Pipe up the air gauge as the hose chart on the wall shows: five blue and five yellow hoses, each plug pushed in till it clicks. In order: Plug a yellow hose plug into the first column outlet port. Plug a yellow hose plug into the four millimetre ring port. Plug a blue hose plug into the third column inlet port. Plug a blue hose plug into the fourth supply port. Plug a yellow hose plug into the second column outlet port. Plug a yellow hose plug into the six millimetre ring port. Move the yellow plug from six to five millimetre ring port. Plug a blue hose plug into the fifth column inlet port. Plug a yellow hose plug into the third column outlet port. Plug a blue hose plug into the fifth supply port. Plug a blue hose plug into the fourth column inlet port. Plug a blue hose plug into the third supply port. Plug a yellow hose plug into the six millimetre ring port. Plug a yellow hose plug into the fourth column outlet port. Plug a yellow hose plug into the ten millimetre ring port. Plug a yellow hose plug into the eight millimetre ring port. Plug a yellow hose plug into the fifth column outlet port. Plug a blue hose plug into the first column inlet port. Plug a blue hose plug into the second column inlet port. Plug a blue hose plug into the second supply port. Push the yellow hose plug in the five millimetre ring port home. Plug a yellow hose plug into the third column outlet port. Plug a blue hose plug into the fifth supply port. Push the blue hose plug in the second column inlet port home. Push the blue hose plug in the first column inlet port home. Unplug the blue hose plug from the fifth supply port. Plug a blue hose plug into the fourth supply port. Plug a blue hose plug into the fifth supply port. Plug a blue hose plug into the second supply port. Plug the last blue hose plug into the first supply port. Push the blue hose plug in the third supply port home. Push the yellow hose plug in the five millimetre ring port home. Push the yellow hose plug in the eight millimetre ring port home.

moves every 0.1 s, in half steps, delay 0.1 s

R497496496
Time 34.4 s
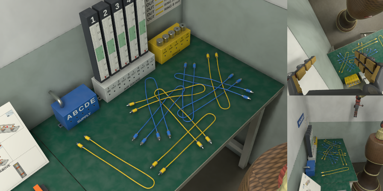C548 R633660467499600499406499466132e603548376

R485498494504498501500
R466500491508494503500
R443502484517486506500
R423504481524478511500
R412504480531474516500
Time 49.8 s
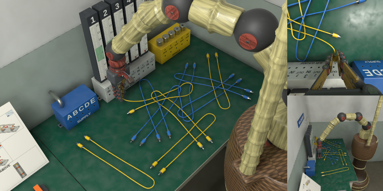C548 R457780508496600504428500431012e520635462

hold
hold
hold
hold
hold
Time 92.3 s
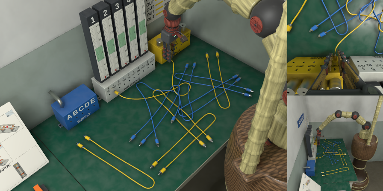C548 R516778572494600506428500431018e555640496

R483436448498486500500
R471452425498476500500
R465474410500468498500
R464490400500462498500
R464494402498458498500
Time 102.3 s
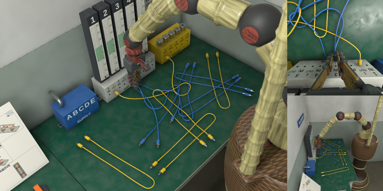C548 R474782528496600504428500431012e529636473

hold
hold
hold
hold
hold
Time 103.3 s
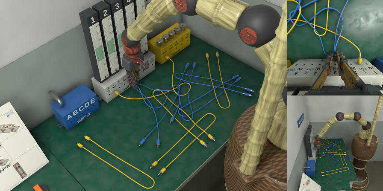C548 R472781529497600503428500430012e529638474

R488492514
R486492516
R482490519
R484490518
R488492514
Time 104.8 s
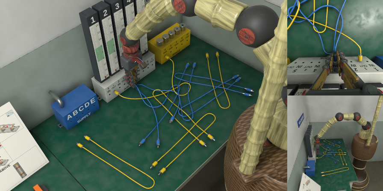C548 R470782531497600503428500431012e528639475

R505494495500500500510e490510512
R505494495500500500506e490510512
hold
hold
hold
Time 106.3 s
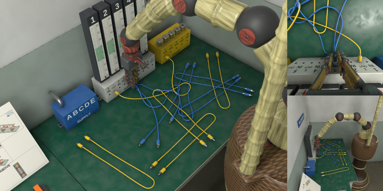C548 R471781530497600503428500431018e528639475

hold
hold
hold
hold
hold
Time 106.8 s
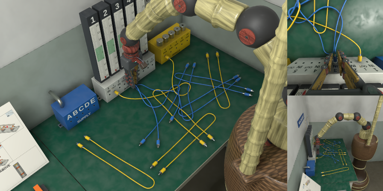C548 R471781530497600503428500431018e528639475

hold
hold
hold
hold
hold
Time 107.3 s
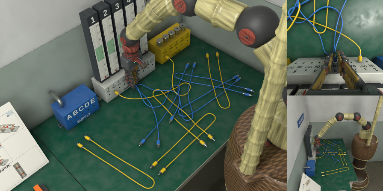C548 R471781530497600503428500431018e528639475

hold
hold
hold
hold
hold
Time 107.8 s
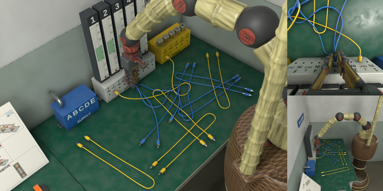C548 R471781530497600503428500431018e528639475

hold
hold
hold
hold
hold
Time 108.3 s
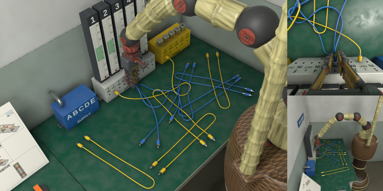C548 R471781530497600503428500431018e528639475

hold
hold
hold
hold
hold
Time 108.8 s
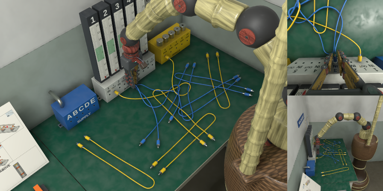C548 R471781530497600503428500431018e528639475

hold
hold
hold
hold
hold
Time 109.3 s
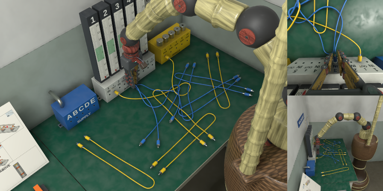C548 R471781530497600503428500431018e528639475

hold
hold
hold
hold
R503474495
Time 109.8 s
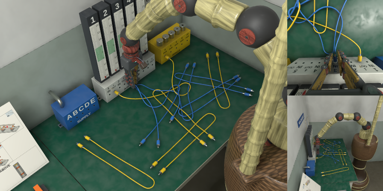C548 R471781530497600503428500431018e528639475

R503450492500498500514
R503434479500494500500
R507438461500486500500
R508452440500472500500
R508470424500460498500
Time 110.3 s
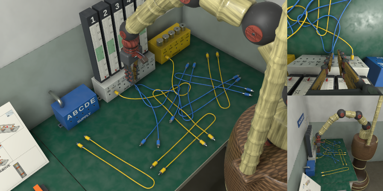C548 R471769524496600503434500425018e530628470

R508486416498452498500
R508492416498448500500
R511494420500446500500
R511496422500446500500
R511496422498444498500
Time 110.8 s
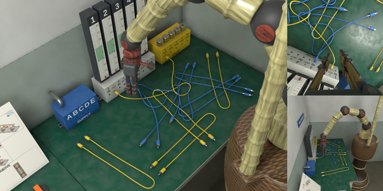C548 R473766502495600502475500403032e531618460

R509496422498444498500
R509496424500444500500
R509498424500444500500
R509496424498444500500
R509496422498446500500
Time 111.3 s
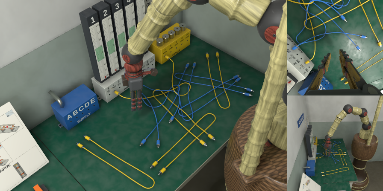C548 R475766482496600499528500404032e531613450

R509496422498446500500
R509496418500446500500
R512502415500450500500
R510506416498454500500
R510518426498464498500
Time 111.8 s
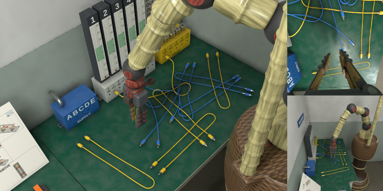C548 R477767460497600497570500429032e530609439

R508528442500474500500
R505536467498486500500
R504536485498496500500
R504520497
R504504497
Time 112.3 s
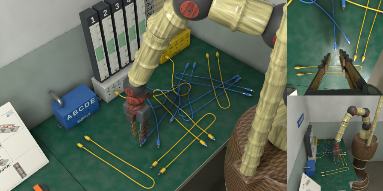C548 R478776449498600496581499441032e526613434

hold
hold
hold
hold
hold
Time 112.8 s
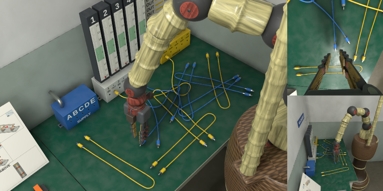C548 R478776449498600496581499441032e525614434

R502496500
hold
hold
hold
hold
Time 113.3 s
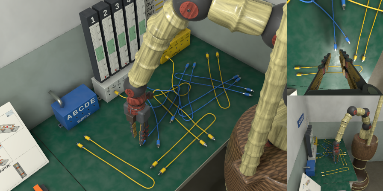C548 R477776449498600496581499441032e525614434

hold
hold
hold
hold
hold
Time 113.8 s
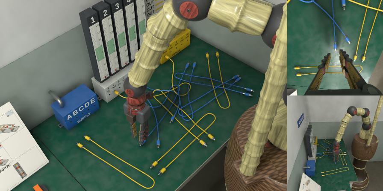C548 R477776449498600496581499441032e525614434

hold
R512514512500500500494
R521532523500498502500
R526548527
R524550525
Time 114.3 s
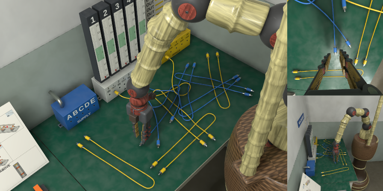C548 R480781452497600496581500442032e525617436

R516546514
R506534503
R504516499
hold
hold
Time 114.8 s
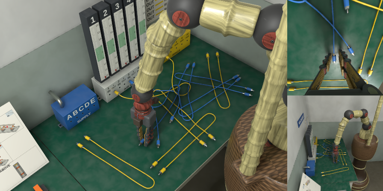C548 R482790455497600496581500442026e522625441

R504498499500500500474
hold
hold
hold
hold
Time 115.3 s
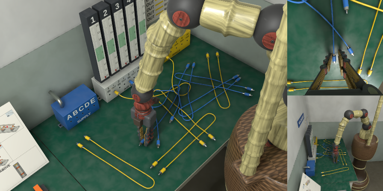C548 R483791455497600496581499442019e522625441

hold
hold
hold
hold
hold
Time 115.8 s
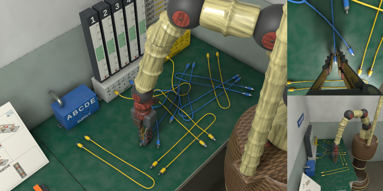C548 R482791455497600496581500442012e522625441

hold
hold
hold
R498472500
R492446503500502500500
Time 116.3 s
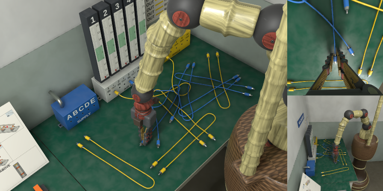C548 R483790455497600496581500442012e522625441

R485430506500510500500
R479428511500520500500
R466430517500536500500
R457440522500548500500
R445456526500556500500
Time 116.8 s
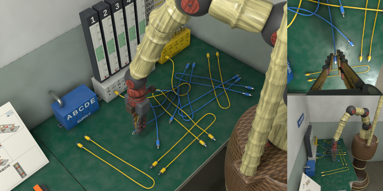C548 R476773459496600497568500426012e527614439

R441468528500560500500
R440480531500560500500
R440488531500562502500
R440494531500562502500
R442496530500562502500
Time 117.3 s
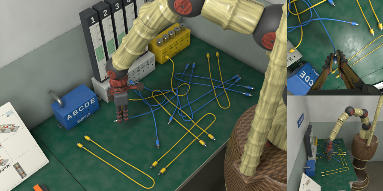C548 R459767467496600499517500402012e523615440

R441496528500562502500
R439496529500562502500
R438498531500562500500
R438504533500562500500
R440516533500558502500
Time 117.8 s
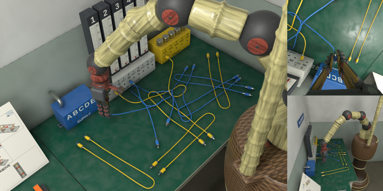C548 R442768476497600501460500408012e515625443

R444524534501552504500
R454534531502542502500
R467540525502528502500
R480540517500514502500
R490530512
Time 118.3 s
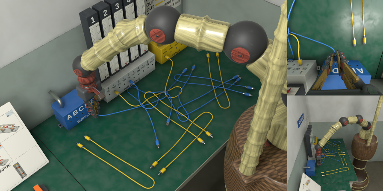C548 R429778484498600503429501430012e507642447

R497516505
hold
hold
hold
hold
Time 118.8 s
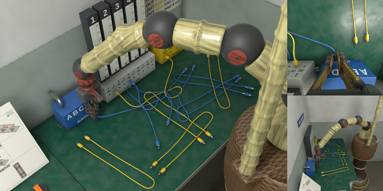C548 R428781486497600503428500430012e506647448

hold
hold
hold
hold
hold
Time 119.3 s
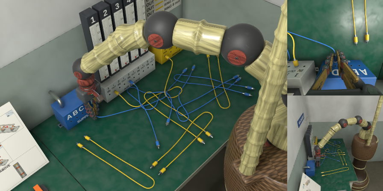C548 R428781486498600503428500430012e506647448

hold
hold
hold
hold
R501496504500502502500
